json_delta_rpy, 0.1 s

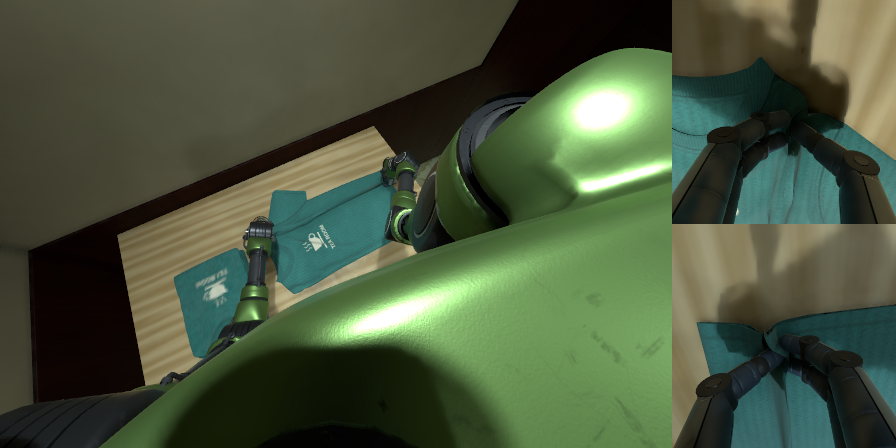R 456 -549 25, -3 0 -100, -100 6 3, 0, tips 0 -9 144, 12 4 146, -12 5 146. L 491 54 28, -4 1 -100, 100 -6 -4, 1, tips 0 15 145, 12 -3 146, -12 -3 146. Base. Camera 82 -31 975, 31 -19 -93, -52 -85 0

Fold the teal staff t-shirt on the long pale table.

{"right": {"position": {"x": -2.5, "y": -0.2, "z": 3.8}, "rotation": {"roll": 0.0, "pitch": 0.6, "yaw": -0.4}}, "left": {"position": {"x": -3.5, "y": 0.8, "z": 4.7}, "rotation": {"roll": 0.1, "pitch": 0.3, "yaw": -0.2}, "grip": 0.00}}
